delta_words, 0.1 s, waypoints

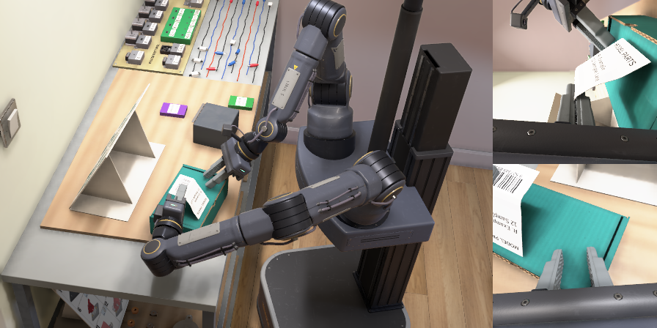R -32 1236 1317, -70 70 -13, -19 -1 98, 30. L -98 1184 1214, 17 -2 99, -10 99 3, 0. Base. Camera 1330, 4 67 75, 100 -6 0

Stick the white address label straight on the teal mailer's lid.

R left 1 down 4 tipright 1 L left 5 down 10 tipaway 1 tipleft 3 close 1 B500499501
